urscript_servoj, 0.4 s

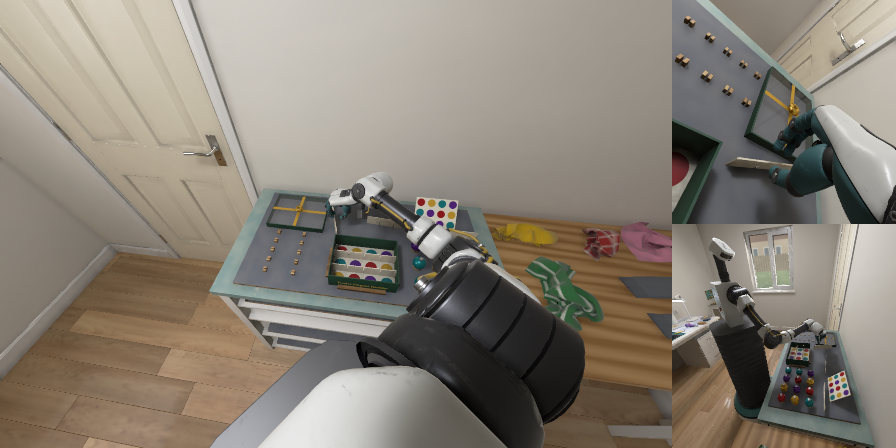R joints 5 48 91 67 -54 -39, 479 -451 97, 18 -4 -98, 85 52 13, 19, tips 15 30 125, 24 63 125, 6 64 125, -10 40 66, -22 39 59. Torso joints 447. Base. Head -42 49. Camera 49 -58 717, 49 -44 -75, -67 -74 0
servoj([0.0817, 0.8410, 1.5862, 1.1774, -0.9449, -0.6722])
rq_move(206)
set_thumb([0.015, 0.030, 0.125])
set_index([0.024, 0.063, 0.125])
set_middle([0.006, 0.064, 0.125])
set_ring([-0.010, 0.040, 0.066])
set_little([-0.022, 0.039, 0.059])
set_torso([0.447])
set_base([0.000, 0.000, 0.0000])
set_head([-0.7321, 0.8513])

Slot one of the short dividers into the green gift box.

servoj([0.4092, 0.7397, 1.2158, 1.2898, -1.2613, -1.2287])
set_index([0.023, 0.064, 0.125])
set_base([0.000, 0.000, 0.0001])
